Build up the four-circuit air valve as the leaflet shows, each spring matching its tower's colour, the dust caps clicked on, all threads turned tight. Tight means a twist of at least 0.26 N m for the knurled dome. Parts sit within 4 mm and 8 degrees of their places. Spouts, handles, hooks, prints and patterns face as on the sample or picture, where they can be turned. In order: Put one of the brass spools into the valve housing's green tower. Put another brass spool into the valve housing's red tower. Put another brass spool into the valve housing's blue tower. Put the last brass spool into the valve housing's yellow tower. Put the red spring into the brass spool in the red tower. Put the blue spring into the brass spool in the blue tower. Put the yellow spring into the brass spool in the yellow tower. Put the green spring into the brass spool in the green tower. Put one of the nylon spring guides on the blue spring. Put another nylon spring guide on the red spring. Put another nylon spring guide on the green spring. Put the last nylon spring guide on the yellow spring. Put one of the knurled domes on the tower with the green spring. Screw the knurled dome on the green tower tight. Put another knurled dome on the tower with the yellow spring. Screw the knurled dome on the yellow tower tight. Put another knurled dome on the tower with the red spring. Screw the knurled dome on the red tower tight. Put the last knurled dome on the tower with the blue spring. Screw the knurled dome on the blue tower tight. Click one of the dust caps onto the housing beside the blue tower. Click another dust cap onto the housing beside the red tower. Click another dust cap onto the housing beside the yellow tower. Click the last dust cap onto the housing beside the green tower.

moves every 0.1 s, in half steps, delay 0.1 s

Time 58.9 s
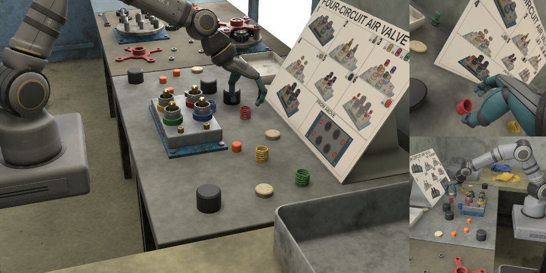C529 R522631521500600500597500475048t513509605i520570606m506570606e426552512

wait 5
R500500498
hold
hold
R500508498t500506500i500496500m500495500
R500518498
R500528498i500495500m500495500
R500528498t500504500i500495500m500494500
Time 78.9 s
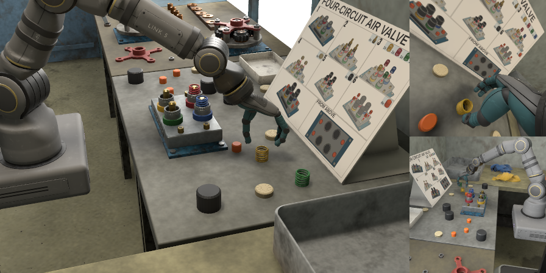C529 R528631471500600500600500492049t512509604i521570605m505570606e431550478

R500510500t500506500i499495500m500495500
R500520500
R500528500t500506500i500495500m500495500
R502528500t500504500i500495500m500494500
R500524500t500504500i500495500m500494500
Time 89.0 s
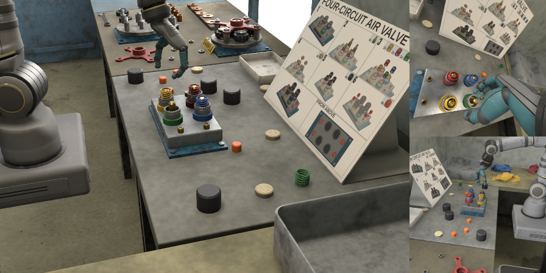C529 R476605510470595509585531458037t513514605i520564605m505564606e393540490

R543496445523440494500
R549492436519442485500
R551488428515446476500
R552486420508452471500
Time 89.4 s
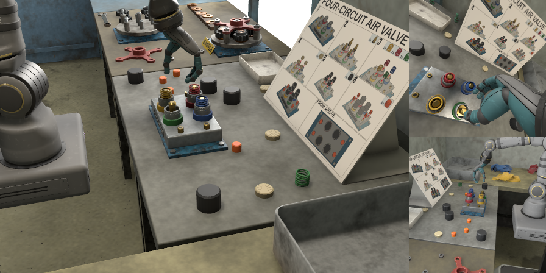C529 R483605501469594511595532493037t513514605i520564605m505564606e395540488

R549486416503458466500
R545484417497466465500
R538484420492472466500
R532486427489478471500
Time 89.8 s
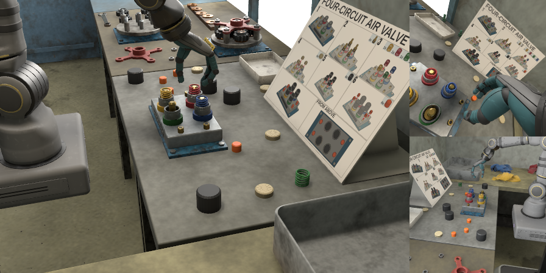C529 R492602487485599507598513517037t513514605i520564605m505564606e397540486

R525488436490484476500
R518492450491488482500
R512494468494494489500
hold
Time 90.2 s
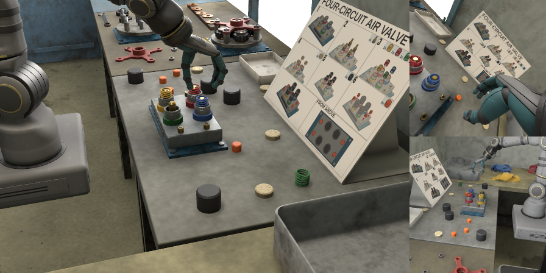C529 R496600476499600501597501526037t513514605i520564605m505564606e398540485

hold
hold
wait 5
R509502498500502500500t500496500i500504500m500505500
R518504491500506500500t500495500i500506500m500506500
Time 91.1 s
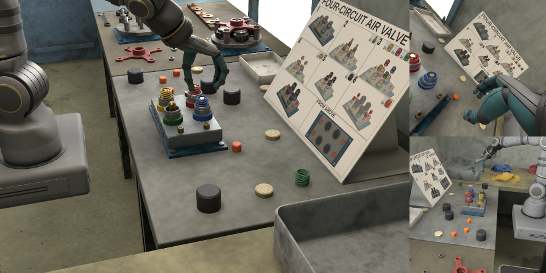C529 R497600475500600500597500526037t513514605i520564605m505564606e398540485

R539510479500510500500
R559514467500514500500
R582522453500516500500
R598526444500516500500
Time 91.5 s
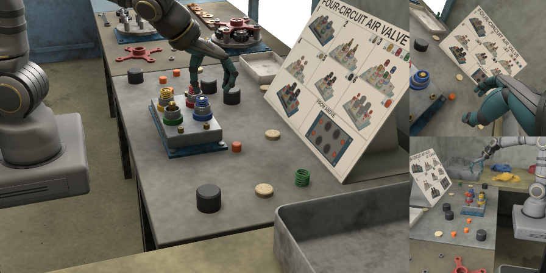C529 R502601472500600500598500521047t513510605i520570605m505570606e403540484

R610530436498516500500t500499500
R617530433498516498500
R619534431498518498500
R619542433500518498500
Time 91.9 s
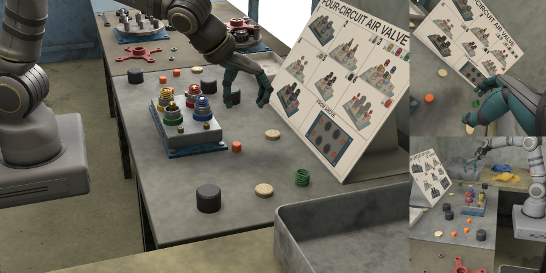C529 R519606462499600500599501512048t513509605i520570605m505570606e421545481

R610558438500518498500
R596574445500516498500
R573584457498516498500
R551588469498516498500
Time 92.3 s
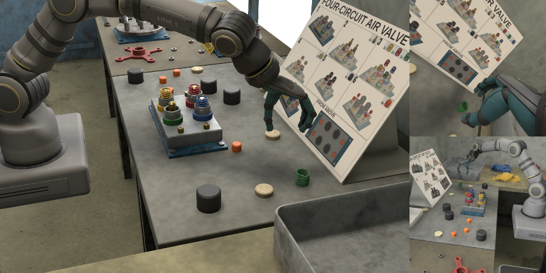C529 R538615451499600501600501502048t513509605i520570605m505570606e440557476

R530576483498514498500
R516558493498512498500
R507536497
R502520498
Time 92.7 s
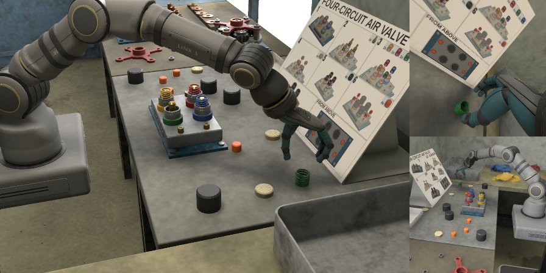C529 R545628447500600500600500493048t513509605i520570605m505570606e447565475

hold
R500504500
hold
hold
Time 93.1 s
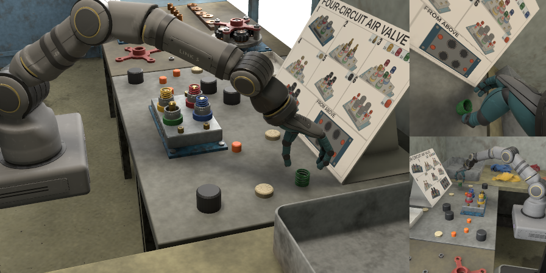C529 R545631447501600500600499492048t513509605i520570605m505570606e448566475

hold
R500510500t500502500i500497500m500497500
R500520500t500504500i500495500m500494500
R500526500t500504500i500495500
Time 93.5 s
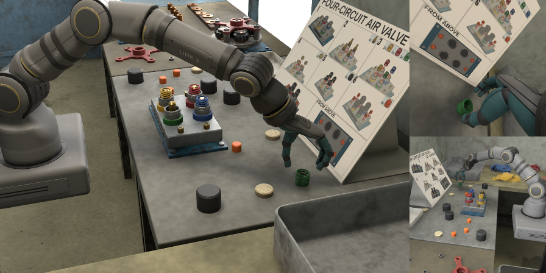C529 R545632447501600500600499492046t513509605i520569605m505568606e448566475

R500526500t500504500i500495500m500494500
R500522500t500504500i500495500m500494500
R500516500t500504500i500495500m500494500
Rt500505500i500495500m500494500
